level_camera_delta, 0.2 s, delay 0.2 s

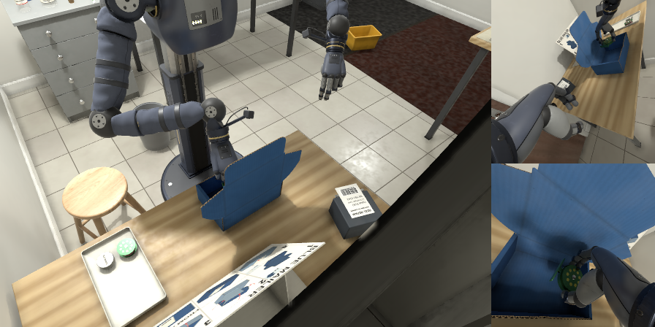R -31 766 585, 0 100 0, 35 0 -94, 51, tips 15 13 124, 24 79 125, 7 80 126, -10 42 56, -22 42 51. L 282 671 896, -3 98 -17, 15 18 97, 32, tips 15 -24 124, 24 -70 125, 6 -70 125, -10 -40 66, -21 -39 59. Base. Camera 1665, 1 76 65, 100 -1 0

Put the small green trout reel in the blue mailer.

R561502542500466499485t501521496i499490499m500488498r500500500l501499501 L500500500500500500501t500500501i500500500m500500500r500500500l500500501 B500500500
